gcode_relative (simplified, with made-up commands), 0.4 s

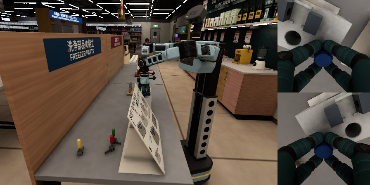R 439 -72 983, 0 0 -100, 66 75 0, 0, tips 19 -7 132, 19 8 131, -19 9 131, -19 -9 131. L 498 114 980, 0 0 -100, -11 99 0, 0, tips 19 6 132, 19 -10 131, -19 -10 131, -19 8 131. Base. Camera 807 1121 1375, -25 -91 -34, -97 26 2

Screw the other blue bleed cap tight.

T1 G91 G1 X0.5 Y-0.1 Z-1.1 A0.3 B0.1 C-49.8 S0.0
T1 M100 (thumb) 0.1 23.8 -17.5
T1 M100 (index) 0.0 -34.7 -28.6
T1 M100 (middle) 0.0 -35.2 -28.5
T1 M100 (ring) 0.0 36.4 -28.4
T2 G91 G1 X-0.6 Y0.0 Z-0.4 A-0.1 B0.0 C-50.5 S0.0
T2 M100 (thumb) 0.3 -20.8 -13.6
T2 M100 (index) 0.0 31.0 -21.9
T2 M100 (middle) 0.0 30.1 -21.4
T2 M100 (ring) 0.0 -29.6 -21.2
